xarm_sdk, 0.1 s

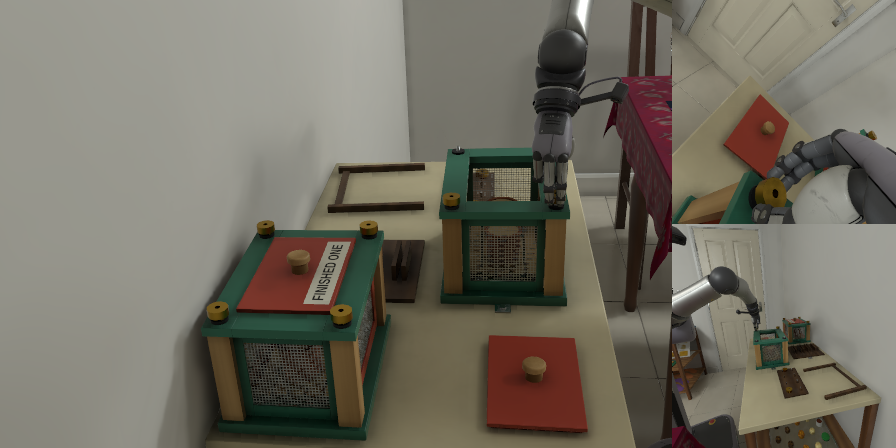R 468 44 179, 0 -1 -100, 45 89 -1, 19, tips 13 23 104, 20 55 105, 6 54 106, -8 36 47. Base. Camera 826 1042 661, -3 -90 -44, -99 8 -9
arm.set_servo_cartesian([467.8, 43.7, 179.2, -179.5, 0.5, 153.5])
arm.set_gripper_position(201)
arm.move_thumb(12.9, 22.7, 104.3)
arm.move_index(19.9, 54.6, 104.9)
arm.move_middle(5.7, 54.2, 105.5)
arm.move_ring(-8.3, 35.8, 47.3)
base.move(0.0, 0.0, 0.0)

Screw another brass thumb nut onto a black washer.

arm.set_servo_cartesian([467.2, 43.9, 177.6, -179.6, 0.0, 140.9])
arm.set_gripper_position(44)
arm.move_thumb(13.1, 33.6, 101.4)
arm.move_index(19.0, 49.6, 103.7)
arm.move_middle(5.2, 47.2, 102.4)
arm.move_ring(-8.3, 35.8, 47.2)
base.move(-0.1, 0.0, 0.0)
